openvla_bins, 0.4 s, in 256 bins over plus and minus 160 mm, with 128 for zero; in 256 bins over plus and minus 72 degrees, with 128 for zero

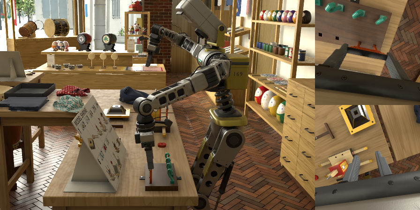R -56 -241 2222, -27 92 27, 14 -24 96, 36. L -26 206 1394, 12 96 24, 3 24 -97, 85. Base. Camera 640, 2 -97 -24

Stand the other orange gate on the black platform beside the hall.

128 128 128 128 128 128 83 125 90 162 128 128 128 174 128 128 128
